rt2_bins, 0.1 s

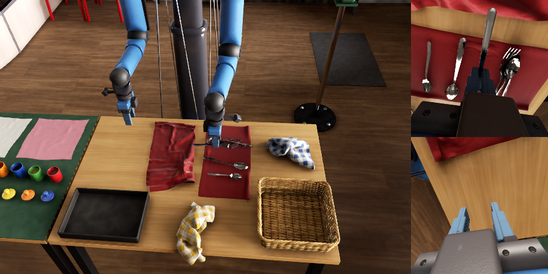R 339 -215 90, 1 0 -100, 100 0 1, 41. L 443 172 70, 0 0 -100, -100 0 0, 6. Base. Camera 1457 268 1156, -69 -9 -72, -10 99 -3

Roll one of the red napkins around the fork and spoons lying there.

0 128 128 128 128 128 128 145 124 113 128 128 128 128 255 128 128 128
